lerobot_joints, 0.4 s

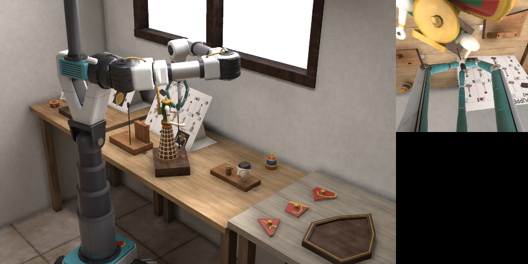R joints 98 56 -96 117 -90 80 -161, 446 -154 269, 12 9 -99, 73 66 15, 19, tips 0 -15 199, 14 8 200, -14 8 200. Torso joints 396. Base. Camera -1298 -1364 1104, 77 48 -42, 53 -85 0
{"j1.pos": 98.2, "j2.pos": 56.0, "j3.pos": -95.8, "j4.pos": 117.0, "j5.pos": -89.9, "j6.pos": 80.4, "j7.pos": -161.0, "grip.pos": 11, "thumb_x.pos": 0.0, "thumb_y.pos": -15.2, "thumb_z.pos": 199.3, "index_x.pos": 14.3, "index_y.pos": 7.9, "index_z.pos": 199.9, "middle_x.pos": -14.2, "middle_y.pos": 7.9, "middle_z.pos": 199.9, "t1.pos": 395.7, "forward.pos": 0.0, "left.pos": 0.0, "turn_left.pos": 0.0}

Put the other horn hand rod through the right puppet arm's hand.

{"j1.pos": 103.2, "j2.pos": 55.7, "j3.pos": -92.7, "j4.pos": 115.9, "j5.pos": -84.0, "j6.pos": 85.7, "j7.pos": -161.8, "grip.pos": 18, "thumb_x.pos": 0.0, "thumb_y.pos": -22.2, "thumb_z.pos": 199.3, "index_x.pos": 19.8, "index_y.pos": 11.4, "index_z.pos": 199.7, "middle_x.pos": -19.1, "middle_y.pos": 10.8, "middle_z.pos": 198.9, "t1.pos": 395.2, "forward.pos": 0.0, "left.pos": -0.1, "turn_left.pos": 0.0}
